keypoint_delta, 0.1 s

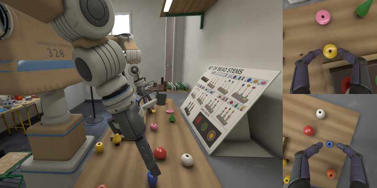R 19 220 250, 38 92 7, 20 -1 -98, 37, tips 0 -27 146, 0 27 147. L 51 268 686, 39 92 -8, -23 1 -97, 46, tips 0 31 146, 0 -31 146. Base. Camera 300, -1 25 97, 100 2 0

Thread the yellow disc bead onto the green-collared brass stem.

R500500500t500501500i500500500 L500504500502501508498501491t500495500i500505500 B500500500
